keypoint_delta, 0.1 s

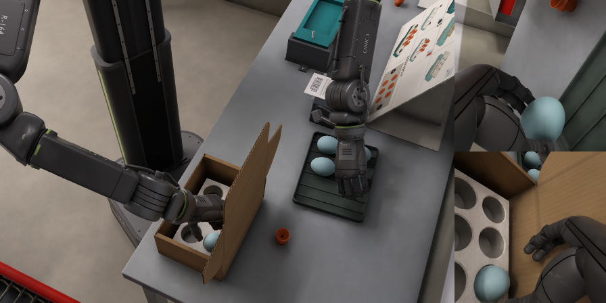R -23 890 442, 17 96 -21, 85 -4 52, 52, tips 12 7 105, 20 72 105, 6 72 105, -9 34 54, -18 33 47. L 277 912 557, 40 90 -15, 33 1 94, 37, tips 13 -14 105, 18 -65 105, 4 -63 105, -10 -58 102, -23 -60 92. Base. Camera 989, 0 82 58, 100 0 0

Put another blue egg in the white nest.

R510463534489500499489507516t500499500i500500500m500501500r500500500l500500501 L476461550499497454500491487t500493499i499505499m500501499r500500500l500500500 B500500500
